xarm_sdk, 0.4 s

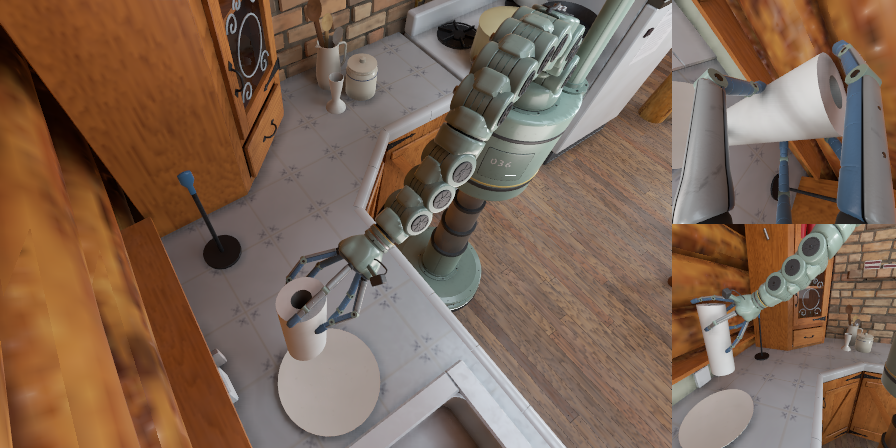R 702 -448 390, 66 -60 -46, -66 -75 4, 80, tips 0 -51 191, 102 -33 189, 27 37 190, -25 34 191, -102 -33 189. Camera 969 -334 1181, -52 -10 -85, -19 98 1
arm.set_servo_cartesian([701.5, -448.4, 390.2, 174.4, -62.8, -36.1])
arm.set_gripper_position(372)
arm.move_thumb(0.0, -50.6, 190.8)
arm.move_index(102.2, -33.2, 189.2)
arm.move_middle(26.6, 36.6, 189.9)
arm.move_ring(-25.0, 34.4, 190.9)
arm.move_little(-102.2, -33.2, 189.2)

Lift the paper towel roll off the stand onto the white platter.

arm.set_servo_cartesian([730.8, -406.5, 306.2, 174.1, -62.8, -34.9])
arm.set_gripper_position(303)
arm.move_thumb(0.0, -21.2, 184.0)
arm.move_index(102.3, -32.9, 189.2)
arm.move_middle(7.7, 20.7, 184.2)
arm.move_ring(-11.1, 13.5, 184.9)
arm.move_little(-102.3, -32.9, 189.2)
